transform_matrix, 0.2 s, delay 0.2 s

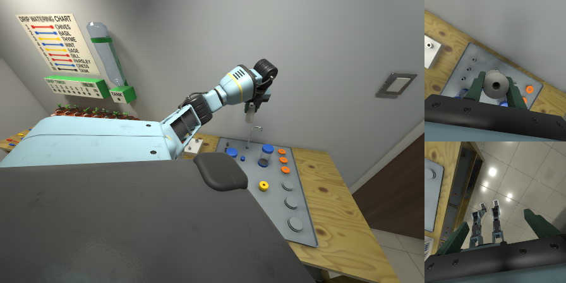R 325 -168 348, 0 0 -100, 0 -100 0, 110. L 564 601 275, 12 33 -94, 94 -35 0, 39. Base. Head 66 39. Camera 115 78 607, 32 71 -63, 91 -41 0
right matrix: 1.000 -0.001 0.004 0.325 -0.001 -1.000 0.002 -0.168 0.004 -0.002 -1.000 0.348; gripper: 0.110
left matrix: 0.325 0.938 0.120 0.564 0.879 -0.346 0.327 0.601 0.348 0.000 -0.937 0.275; gripper: 0.039
base: 0.000 0.000 0.000
head: 1.151 0.686

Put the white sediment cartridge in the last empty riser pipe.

left matrix: 0.210 0.975 0.076 0.478 0.915 -0.223 0.336 0.656 0.345 -0.002 -0.939 0.273; gripper: 0.033
